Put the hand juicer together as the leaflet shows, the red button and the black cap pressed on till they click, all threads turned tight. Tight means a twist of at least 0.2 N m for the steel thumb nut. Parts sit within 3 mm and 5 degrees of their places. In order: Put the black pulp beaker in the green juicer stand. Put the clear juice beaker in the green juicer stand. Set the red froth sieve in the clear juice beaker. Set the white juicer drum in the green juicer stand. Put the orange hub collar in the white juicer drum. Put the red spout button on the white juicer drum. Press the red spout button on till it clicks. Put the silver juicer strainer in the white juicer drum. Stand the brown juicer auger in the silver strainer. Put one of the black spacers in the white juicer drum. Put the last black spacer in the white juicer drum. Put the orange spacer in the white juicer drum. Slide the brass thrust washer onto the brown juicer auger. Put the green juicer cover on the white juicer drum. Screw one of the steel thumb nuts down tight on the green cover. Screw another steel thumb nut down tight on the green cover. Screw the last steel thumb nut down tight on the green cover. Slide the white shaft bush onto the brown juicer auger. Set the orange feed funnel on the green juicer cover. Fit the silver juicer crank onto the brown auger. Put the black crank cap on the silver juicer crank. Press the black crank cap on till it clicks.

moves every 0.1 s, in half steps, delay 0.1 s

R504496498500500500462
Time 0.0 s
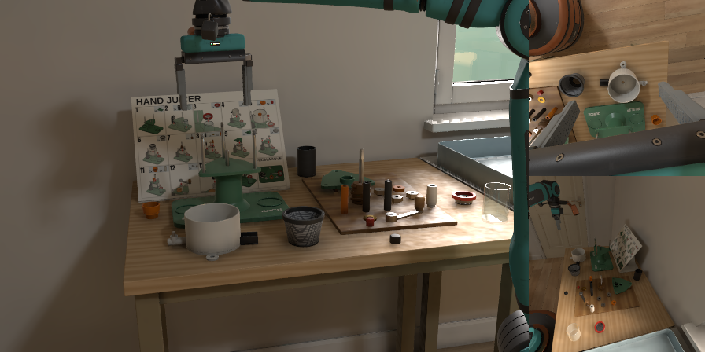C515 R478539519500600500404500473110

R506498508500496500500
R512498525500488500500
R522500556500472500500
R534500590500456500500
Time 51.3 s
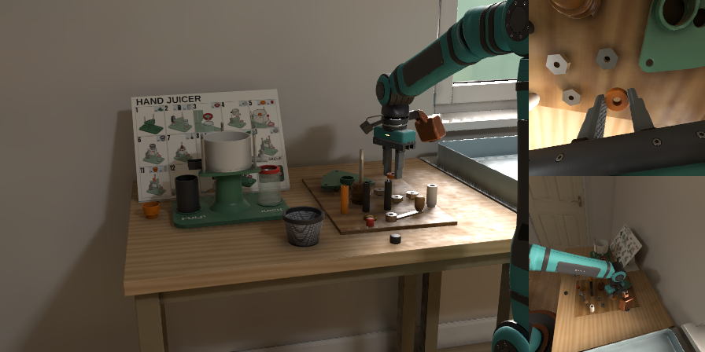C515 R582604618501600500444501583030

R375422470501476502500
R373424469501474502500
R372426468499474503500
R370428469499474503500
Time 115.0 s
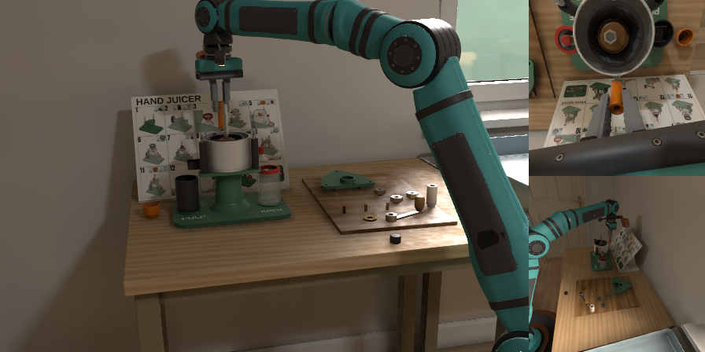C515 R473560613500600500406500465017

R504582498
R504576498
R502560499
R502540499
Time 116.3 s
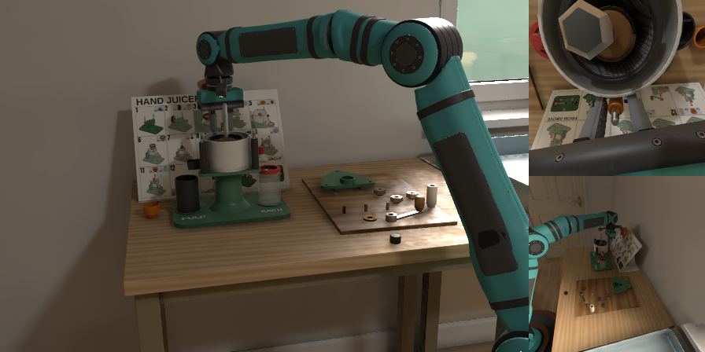C515 R473577614500600500406500465028

R502470499
R507442497
R516412492500498500500
R541406479500496500519
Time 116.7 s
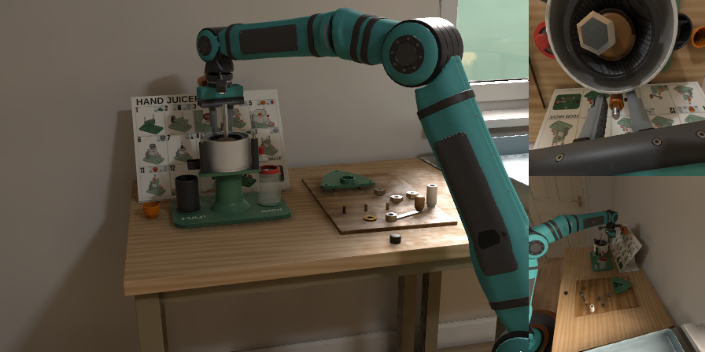C515 R473574613500600500406500465028

R572428461500494500500
R603464447500492500500
R625496437500490500500
R632516433500488500500
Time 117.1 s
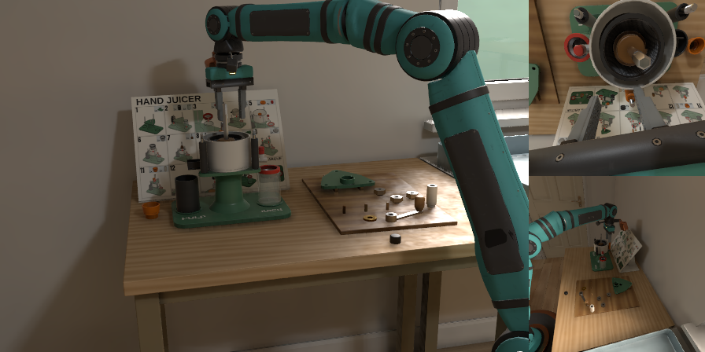C515 R482563609500600500407500462047

R635530430500488500500
R633540430500488500500
R631546431500488500500
R630552434500490500500
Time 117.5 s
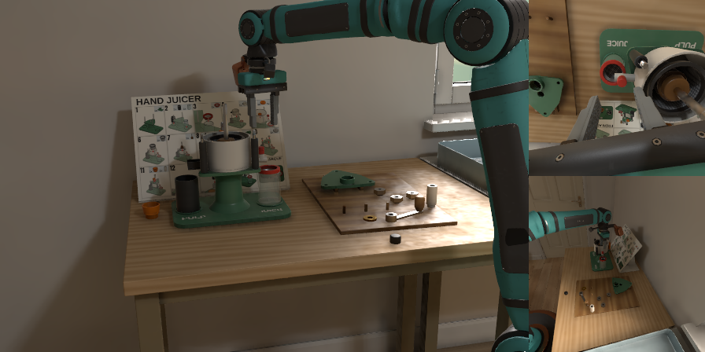C515 R503566598500600500410500457047

R628558433500490500500
R624564435500490500500
R622570436500490500500
R620574436500490500500
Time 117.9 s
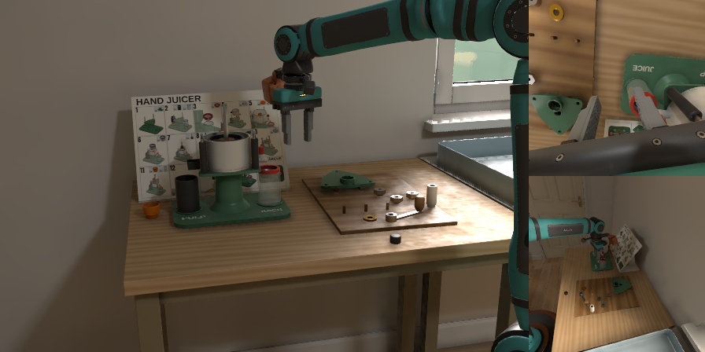C515 R523576588500600500413500451047

R619578439500490500500
R618580440500490500500
R614584442499490498500
R608590442499490498500
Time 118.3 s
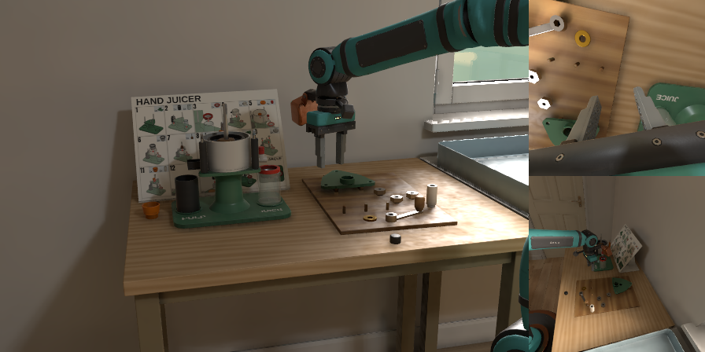C515 R544590577499600500416499446047

R601594448501492497500
R583590456502494499500
R557578471
R532556483500498500500
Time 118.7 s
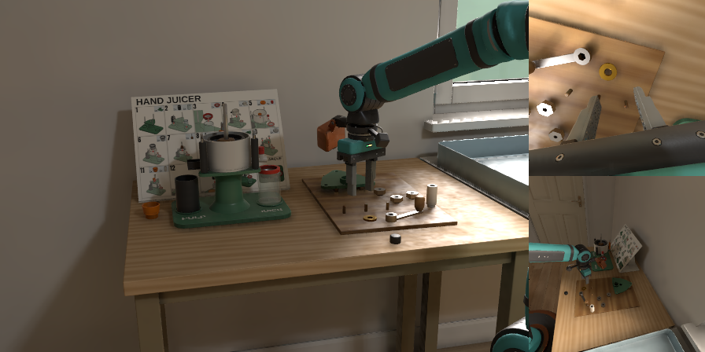C515 R558603570500600500418500443047

R514532491
hold
hold
hold
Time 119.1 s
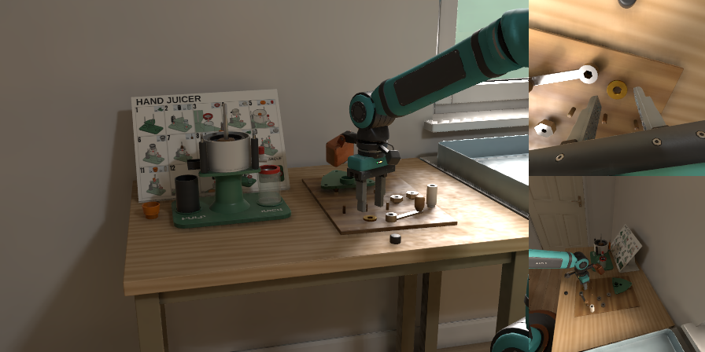C515 R561611568500600500419500442047

hold
R499512498
R499526498
R499536498
R502534499
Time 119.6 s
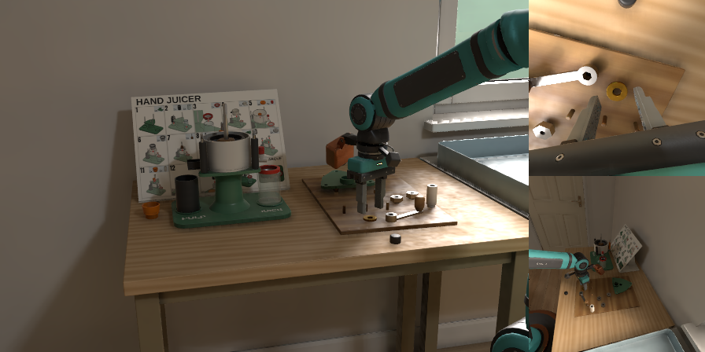C515 R561613568500600500419500442047

hold
R502512499
hold
hold
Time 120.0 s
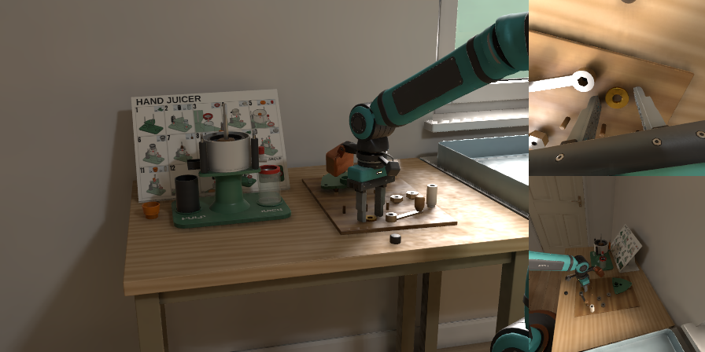C515 R561617568500600500419500442047

R501498497
R501498497500498500476
hold
hold
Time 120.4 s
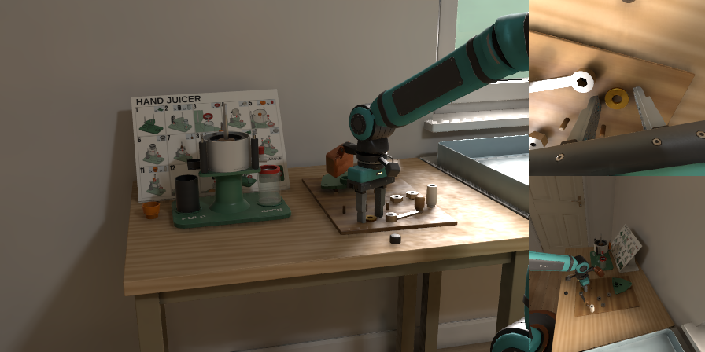C515 R561617568500600500419500442041

hold
R500488500
R500472500
R490444502500502500500
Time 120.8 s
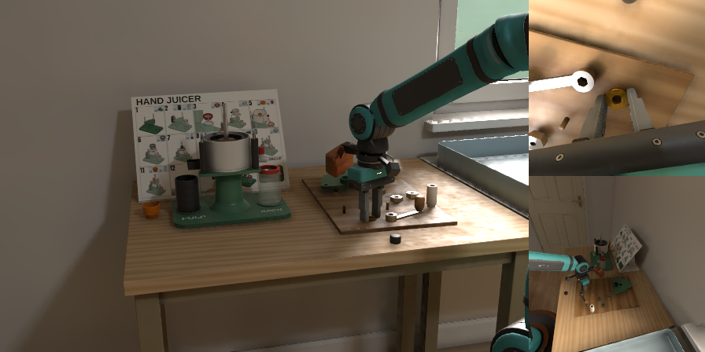C515 R561617568500600500419500441029

R475414507
R451392514500504500500
R431382522500504500500
R414380525500506500500
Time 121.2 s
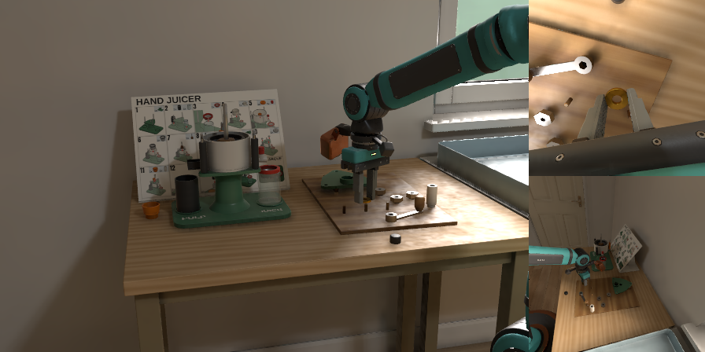C515 R557604570500600500418500442029

R407382528
R403386528500506500500
R401388529
R399390530501506502500
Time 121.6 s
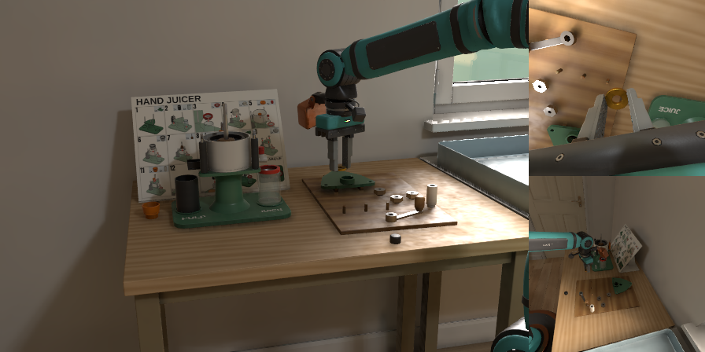C515 R542585574501600500417501445029

R397390531501506502500
R396394532500508500500
R394396533498506501500
R392400533498506501500
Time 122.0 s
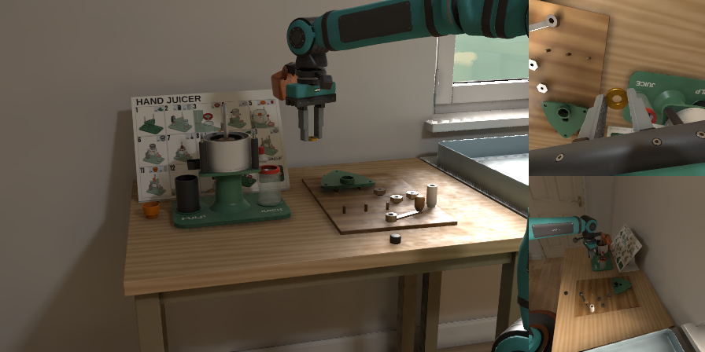C515 R526568579501600500415501448029

R387402533498506501500
R386406534500508500500
R384410535500508500500
R380416537501508502500
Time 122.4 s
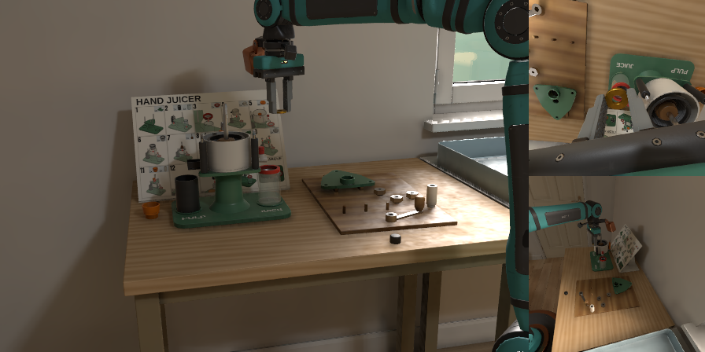C515 R508553585501600500413500451029

R378420538501508502500
R378430538
R383442538500506500500
R402468531500506500500
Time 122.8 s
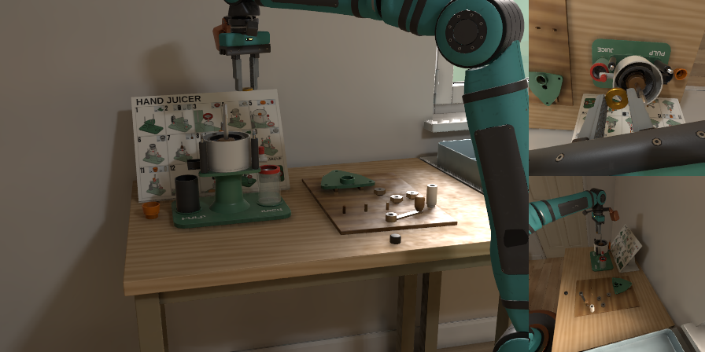C515 R486540592500600500411500455029

R432496521
R463514511
hold
R496506502
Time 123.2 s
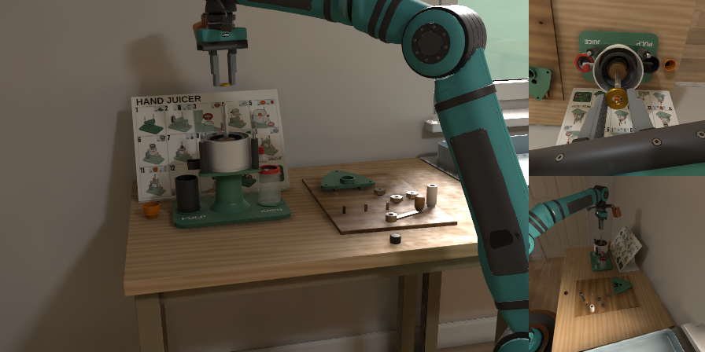C515 R477540595501600500410501457029

hold
hold
R502498499
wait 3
R504496498
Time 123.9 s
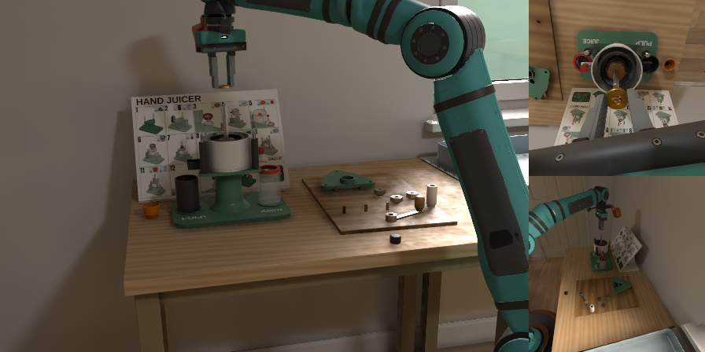C515 R476540595500600500410500456029

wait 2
R505514497
R505530497
R505546497
R504548498
R504542498
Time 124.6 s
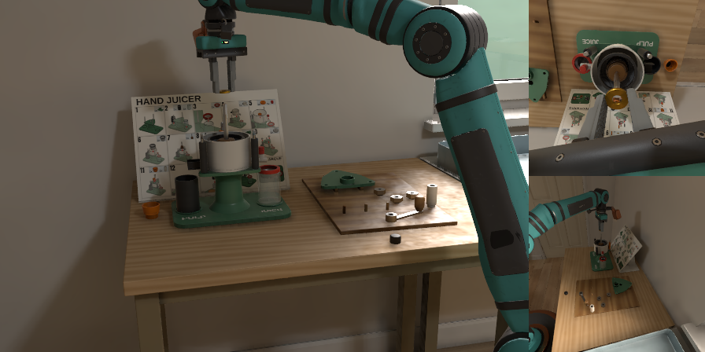C515 R477544595500600500410500456029

R504532498
R504532498
R504538498
R504538498
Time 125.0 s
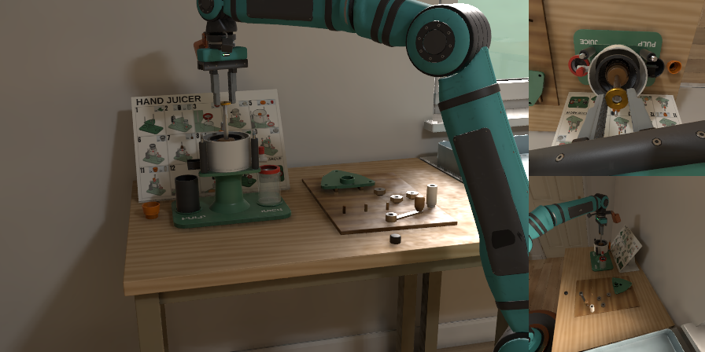C515 R477551595500600500410500456029

R502532499
R502534499
R502544499
R501562497
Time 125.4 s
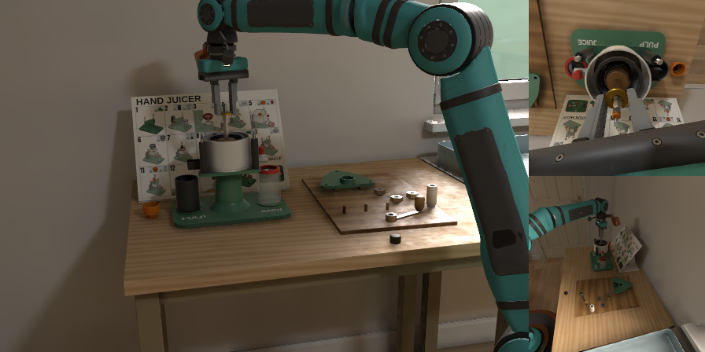C515 R477557595500600500410500457029

R503572496
R503562496
R504544498
R502524499
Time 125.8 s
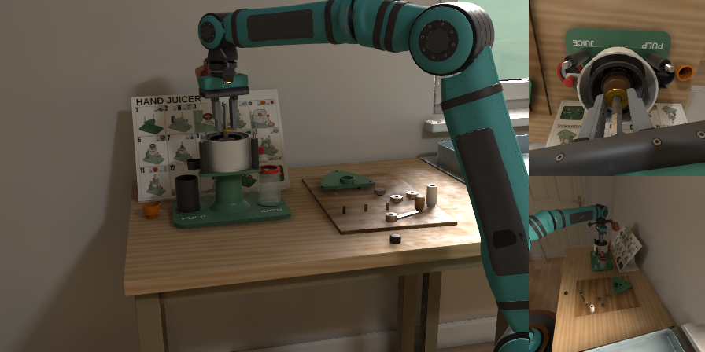C515 R477568595500600500410500456029

R502510499
hold
hold
hold
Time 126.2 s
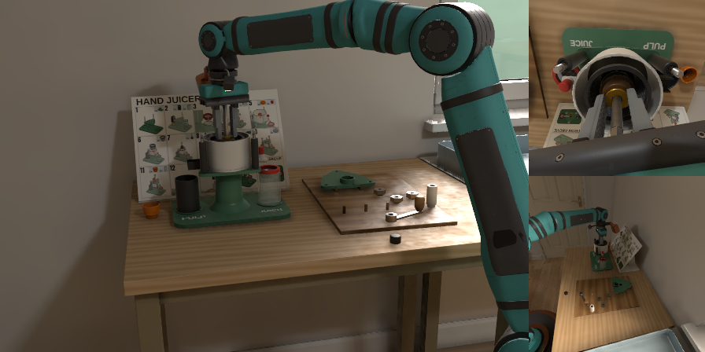C515 R477571595500600500410500457029

R504496498500500500512
hold
hold
hold
R502488499
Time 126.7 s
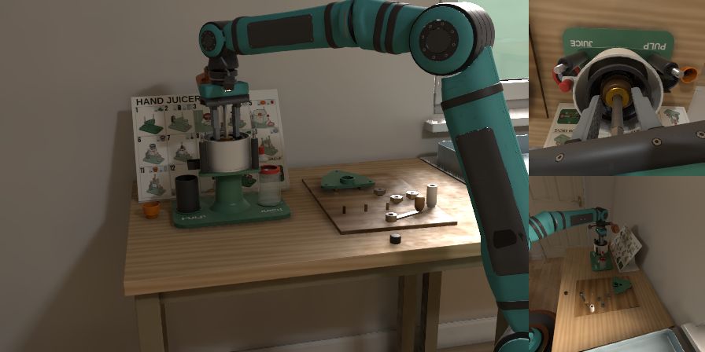C515 R477571595500600500410500457041

R502472499
R502444499
R502410499
R506382499
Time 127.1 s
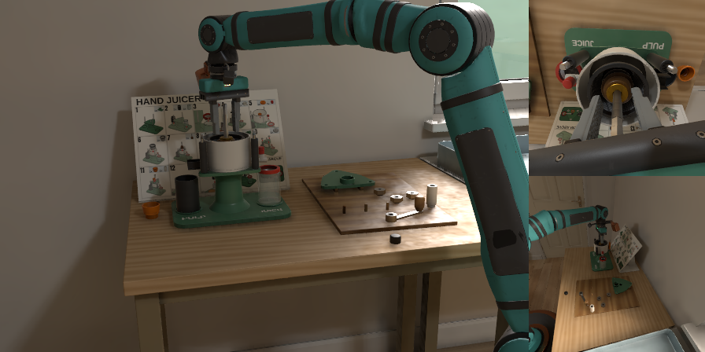C515 R477567595500600500410500457041

R514366502
R534380511500500500513
R559416521
R583466531
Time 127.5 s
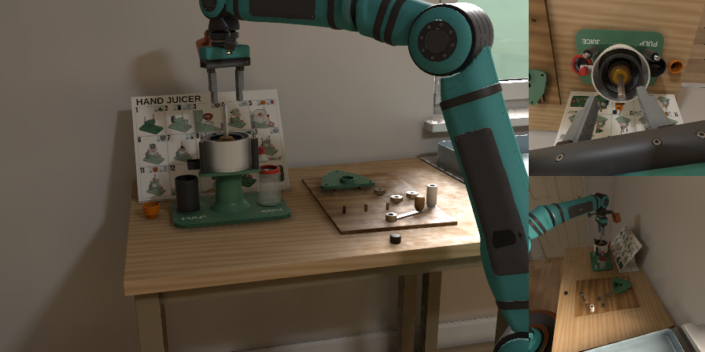C515 R481546596500600500410500456054

R603512540
R615546541
R618564544
R620572543
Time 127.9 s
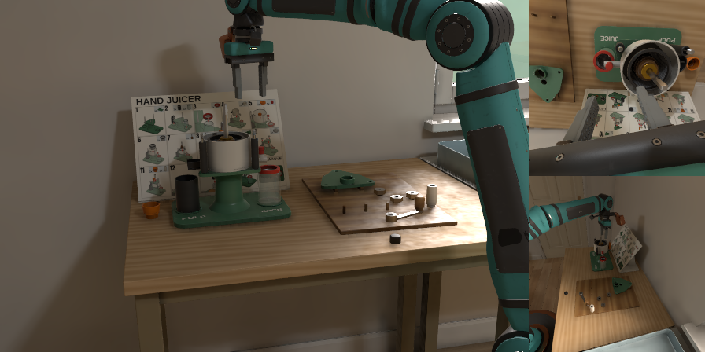C515 R497551603500600500410500456054

R618576544
R617578542
R615580543
R615582541
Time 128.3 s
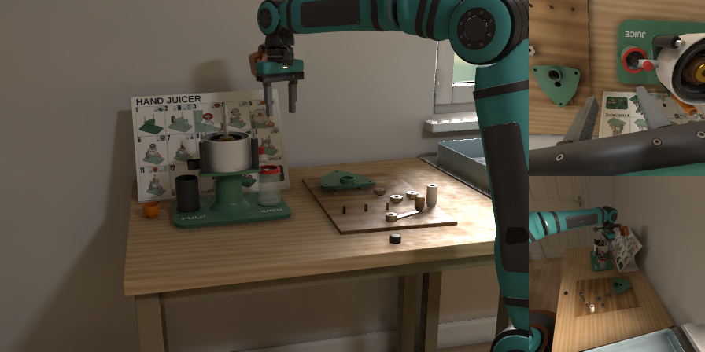C515 R513562609500600500410500457054

R613584542
R613586542
R611588543
R610588541
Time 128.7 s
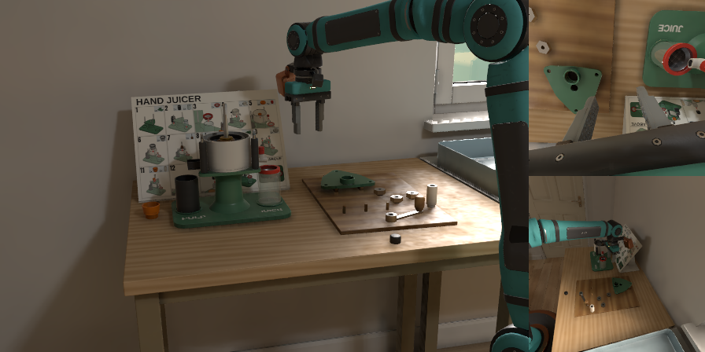C515 R531576616500600500410500456054

R609588539
R604590537
R599594535
R580588529
